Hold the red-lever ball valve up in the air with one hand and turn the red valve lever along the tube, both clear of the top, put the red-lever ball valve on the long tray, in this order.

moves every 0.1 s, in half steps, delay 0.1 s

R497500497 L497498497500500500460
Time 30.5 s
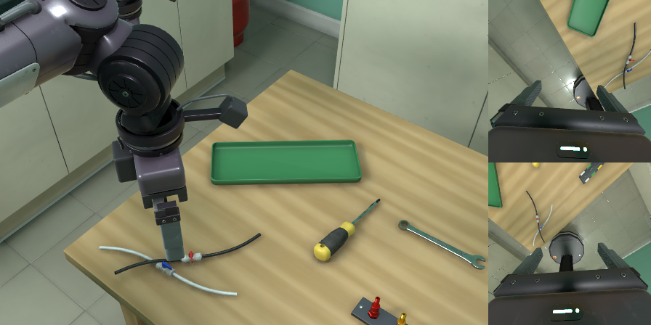C544 R479634360500600500524500403110e426562303 L451659469500600500524500403110e376576465

L497498497500502498460
L499500494496504493460
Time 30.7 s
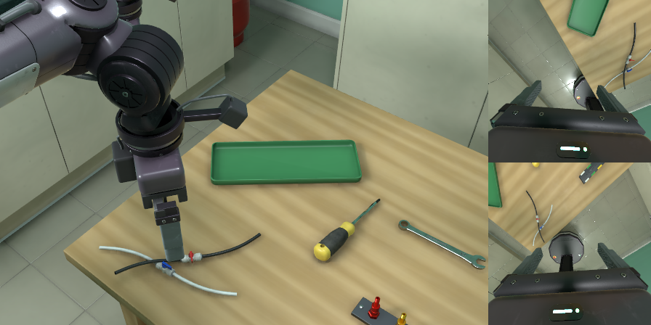C544 R479634360500600500524500403110e426562303 L451660469500600500524500403110e376576465

L497502488491508488500
R498498498 L495506485485514481500
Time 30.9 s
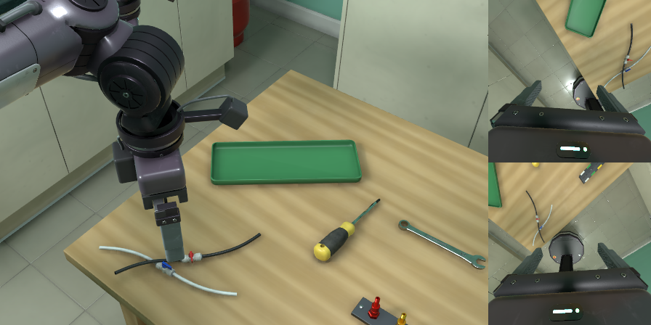C544 R479634360500600500524500403110e426562303 L451660468503600498522497402109e374577467

L494506481484516475460
L495508479484518473460
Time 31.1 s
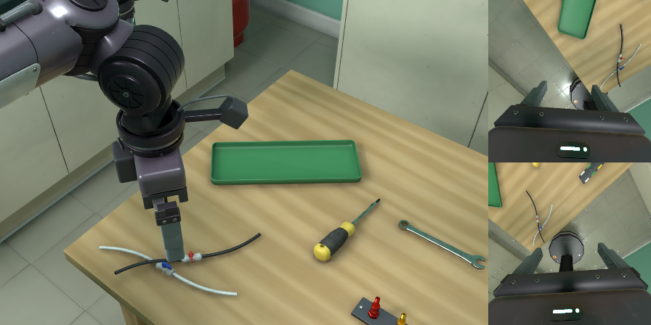C544 R479634360500600500524500403110e426562303 L451661467511599491515490402080e369580470

L497508476483518471460
L499508476483518471463
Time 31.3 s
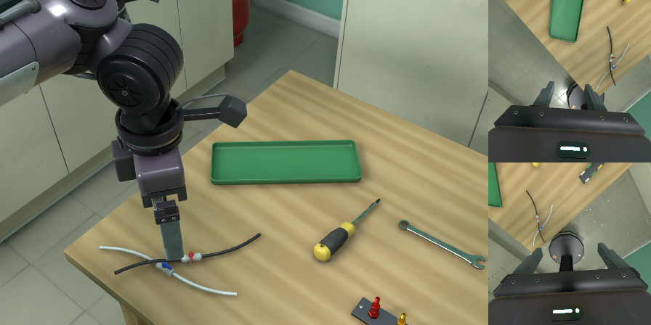C544 R479634361500600500524500403110e426562303 L450662465518597486509484402059e361585475

L499508476486520472500
L498508474488520472500
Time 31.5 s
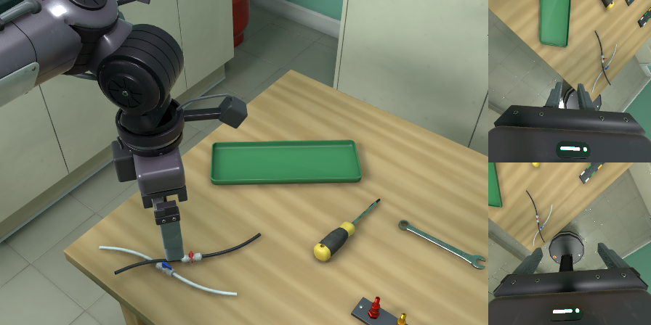C544 R479634361500600500524500403110e426562303 L450663463528594478500477403030e355592479

L498510474487520470500
L498510472487520470500
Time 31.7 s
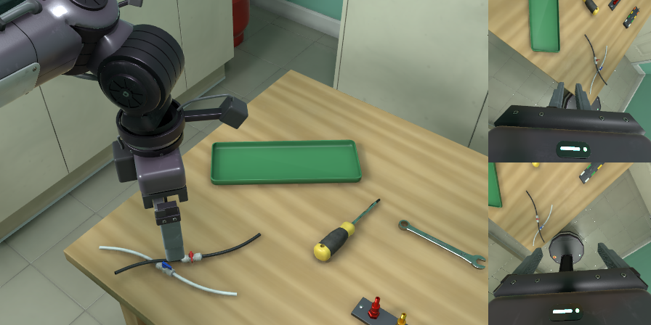C544 R479634360500600500524500403110e426562303 L450664460536589471490473404022e349600482

L500510471490520472500
L501512469492520471500
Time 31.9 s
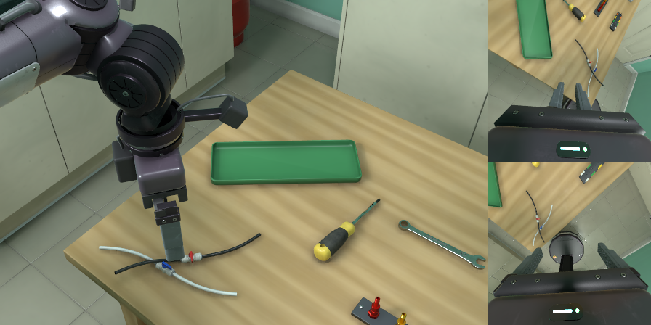C544 R479634361500600500524500403110e426562303 L451665457545581462476470408022e344611484

L501514467494522471500
L500516465494522471500
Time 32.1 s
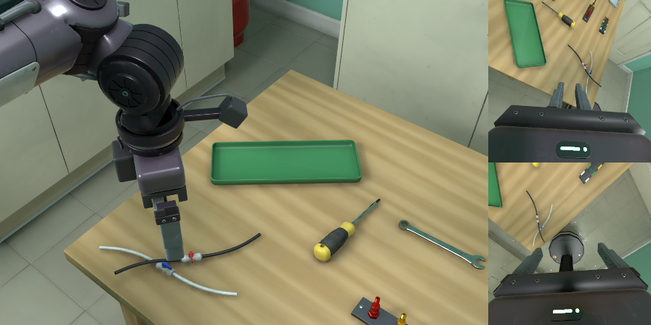C544 R479634361500600500524500403110e426562303 L451667453550574456466471411022e342622485

L502518465495522470500
L506520462497522470500
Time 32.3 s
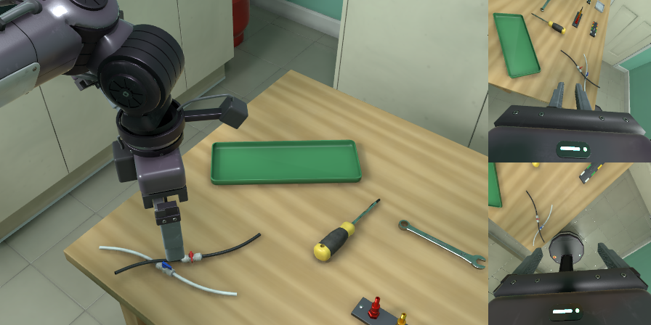C544 R479634360500600500524500403110e426562303 L452669450554567450455473415022e340633484

L507522457500524471500e492524493
L510526455504524472500
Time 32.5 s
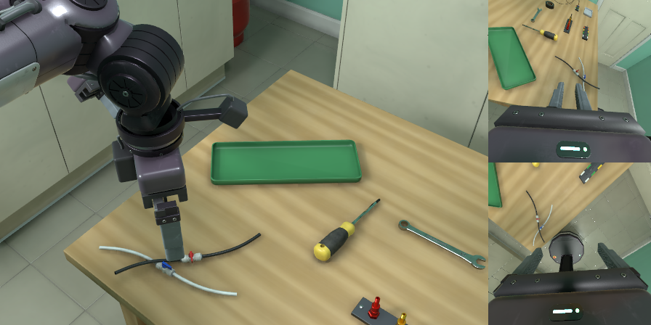C544 R479634360500600500524500403110e426562303 L452671447557562446447477418022e339640482

L514532450507526474500
L517534449509526476500e527480510
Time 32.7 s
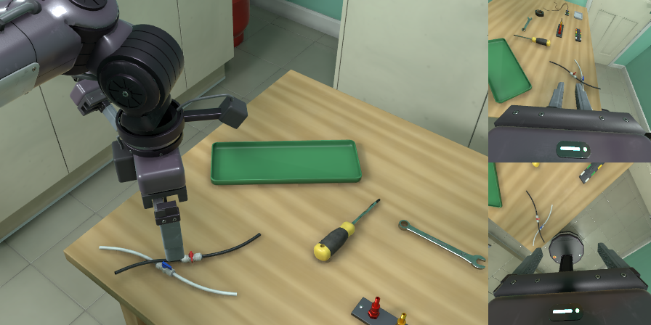C544 R479634360500600500524500403110e426563303 L454674442558557441438484423022e338641482

L518536453510524481500e536508504
L519534455512522487500e549540497
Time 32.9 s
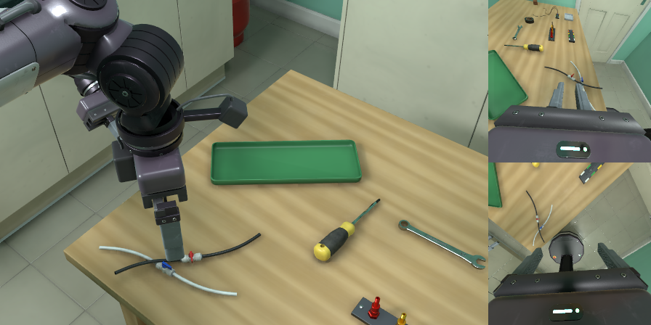C544 R479634360500600500524500403110e426562303 L456678436556554437429493430022e340639483

L521532454514522491500
L524538450517524494500
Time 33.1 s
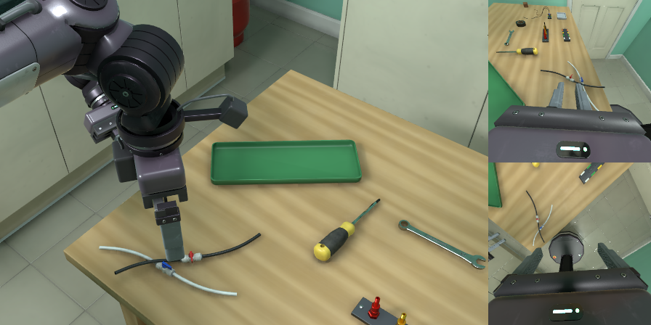C544 R479634360500600500524500403110e426562303 L458682432554553435423499436022e345643482

L528546443520526498500
L534548439523528501500
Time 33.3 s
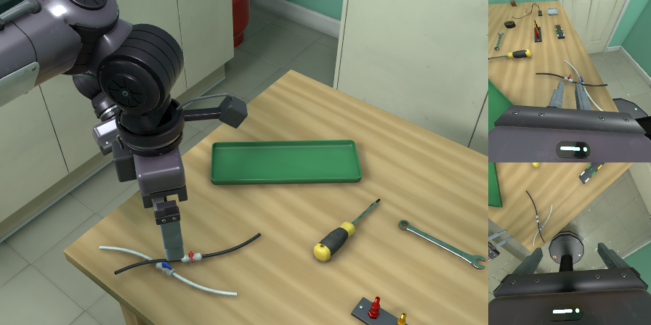C544 R479634361500600500524500403110e426562303 L462688425547557433416506446022e352649481

L536550441524528507500e610530472
L535548445523526511500e615512466
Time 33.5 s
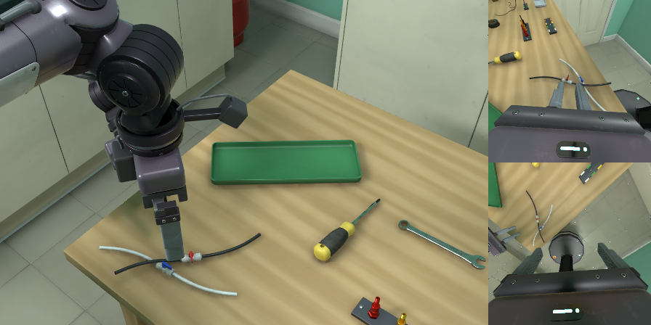C544 R479634360500600500524500403110e426562303 L465692420542562433412509454022e363655478

L533546448524524515500e615494464
L532542450524522517500e614476461
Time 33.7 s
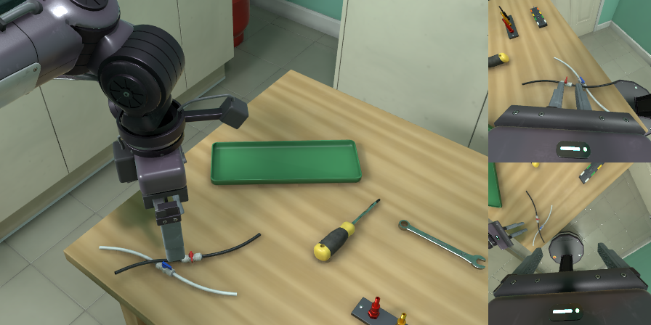C544 R479634360500600500524500403110e426562303 L470699412529571436406508466022e375657475

L531538456522520518500e611466455
L524528468516516515500e587464460
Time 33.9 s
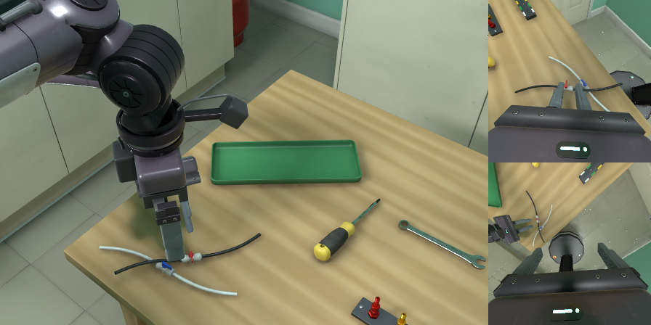C544 R479634360500600500524500403110e426562303 L473703408521576439404506473022e388654471

L514518481510510510500e557472471
L504508491505504505500e531488481
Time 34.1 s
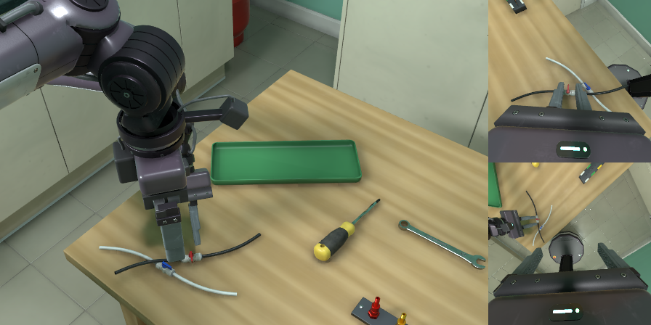C544 R479634360500600500524500403110e426562303 L477707404511582444402500481022e397650467

L499500496502500502500
hold
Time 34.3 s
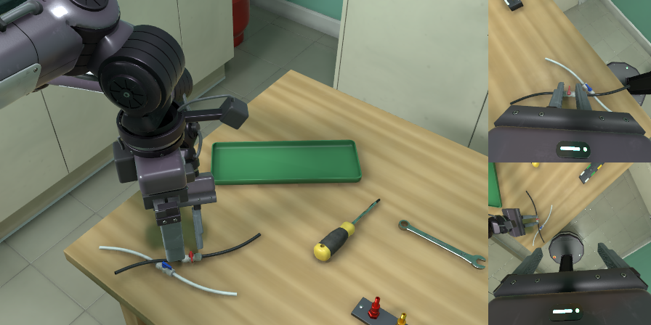C544 R479634360500600500524500403110e426562303 L477708404509583445402499482022e400649465

L498498498
hold
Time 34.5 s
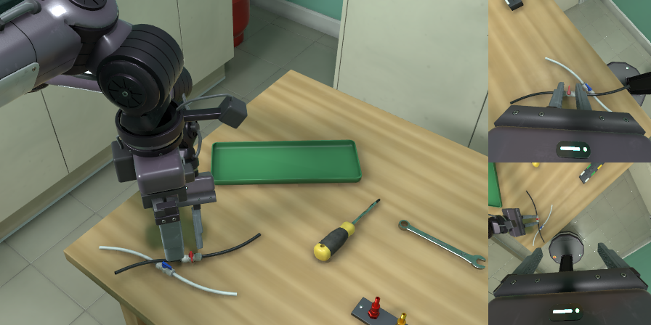C544 R479634360500600500524500403110e426562303 L477708404510583445402499482022e401649465

hold
hold
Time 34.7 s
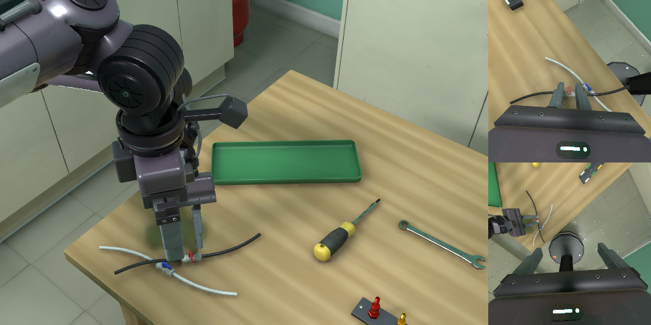C544 R479634360500600500524500403110e426562303 L477708404510583445402499482022e400649465

L495498497
hold
hold
